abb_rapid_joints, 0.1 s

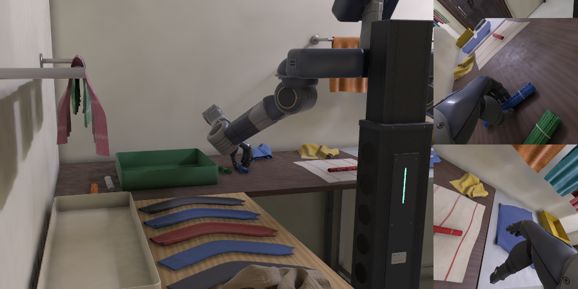R joints 92 62 -60 135 58 -104 40, 346 -344 173, 0 0 -100, 95 -32 0, 96, tips 15 -12 123, 21 106 124, 4 106 125, -13 107 122, -28 104 102. L joints 37 61 -56 52 84 -96 -89, 542 230 15, -1 0 -100, 13 99 0, 20, tips 16 -27 125, 21 -62 125, 3 -61 125, -12 -59 121, -27 -58 109. Torso joints 476. Base. Camera -1259 812 468, 95 -25 -19, -26 -97 0
T_ROB_R: MoveAbsJ [91.5,62.0,-59.9,135.0,58.4,-104.1,39.9], vmax, fine, tool0;
T_ROB_R: g_MoveTo 96.0;
T_ROB_R: Set_thumb [14.9,-12.0,123.1];
T_ROB_R: Set_index [21.1,105.7,124.2];
T_ROB_R: Set_middle [3.9,106.3,125.3];
T_ROB_R: Set_ring [-12.5,106.7,121.6];
T_ROB_R: Set_little [-28.2,104.4,102.2];
T_ROB_L: MoveAbsJ [36.7,61.0,-55.8,52.2,83.7,-96.3,-89.0], vmax, fine, tool0;
T_ROB_L: g_MoveTo 20.0;
T_ROB_L: Set_thumb [16.0,-26.8,124.6];
T_ROB_L: Set_index [21.1,-62.3,125.5];
T_ROB_L: Set_middle [3.4,-61.3,125.3];
T_ROB_L: Set_ring [-12.4,-59.5,121.3];
T_ROB_L: Set_little [-27.3,-57.6,109.1];
Set_torso [476.1];
Set_base [0.0,0.0,0.0];

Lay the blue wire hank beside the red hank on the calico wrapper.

T_ROB_L: MoveAbsJ [36.8,60.9,-55.8,52.3,83.7,-96.5,-88.9], vmax, fine, tool0;
T_ROB_L: g_MoveTo 5.1;
T_ROB_L: Set_thumb [17.3,-49.0,117.6];
T_ROB_L: Set_index [20.1,-51.1,121.6];
T_ROB_L: Set_middle [3.8,-54.6,122.6];
T_ROB_L: Set_ring [-12.3,-57.7,120.5];
T_ROB_L: Set_little [-27.0,-57.3,109.1];
